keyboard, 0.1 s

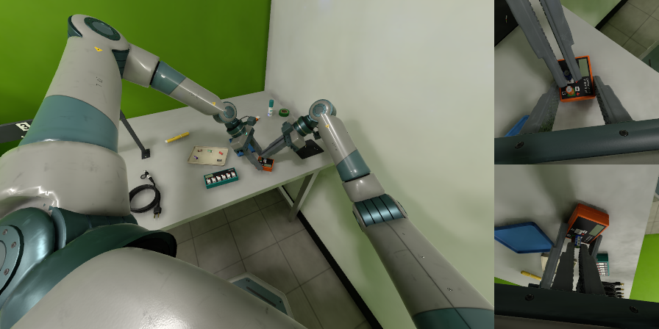R 76 485 486, -66 75 1, -1 0 -100, 8. L 61 528 482, 55 82 -16, -29 0 -96, 54. Camera 549, 0 75 66, 100 0 0

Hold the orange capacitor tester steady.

R> x8 L> x10
